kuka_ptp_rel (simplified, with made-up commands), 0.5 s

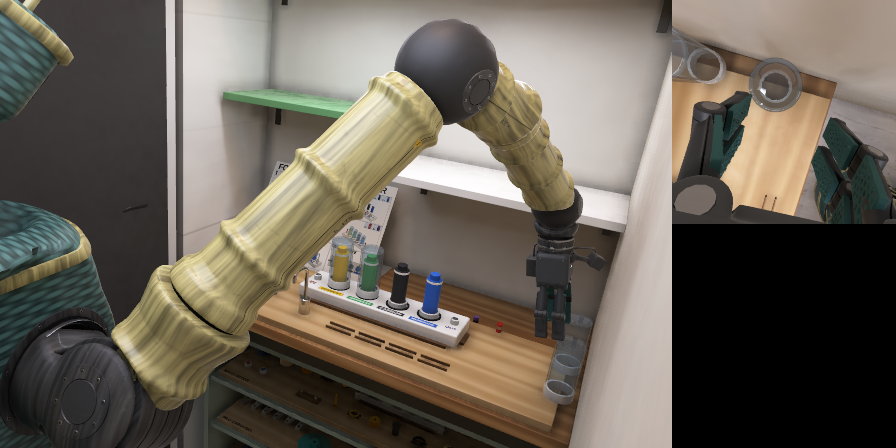R joints 151 28 -16 87 -31 -56 84, 713 -666 999, -2 -18 -98, -100 10 0, 70. Torso joints 523. Base. Camera -314 -626 1479, 87 36 -33, 41 -91 9

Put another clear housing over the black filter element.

PTP_REL {A1 -2.62, A2 1.47, A3 0.22, A4 -4.09, A5 -0.04, A6 -0.09, A7 -2.44}
